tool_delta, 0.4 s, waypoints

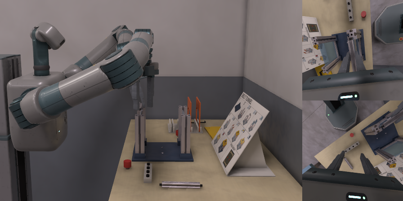R -30 303 1413, 0 100 0, 69 0 73, 64. L -49 354 1645, 26 97 -4, -97 26 1, 19. Base. Camera 580, 0 20 98, 100 0 0

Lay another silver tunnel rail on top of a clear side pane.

R500500500 L498503507500500500481 B500500500
